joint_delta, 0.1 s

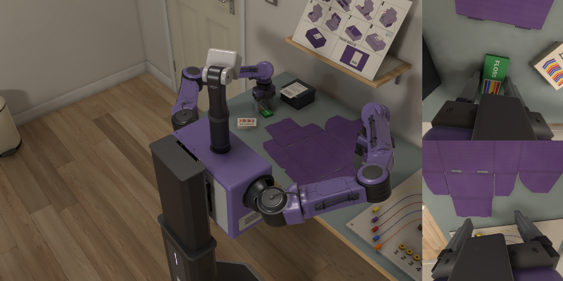R joints 108 37 75 83 -42 -107 -16, 569 -185 905, 0 0 -100, 100 7 0, 94. L joints 94 58 76 77 -56 -97 -52, 572 402 796, 0 0 -100, -99 16 0, 55. Torso joints 634. Base. Camera -569 -929 2125, 40 64 -65, 82 -57 -6

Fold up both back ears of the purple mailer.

L503501500501503496502500 B500500500
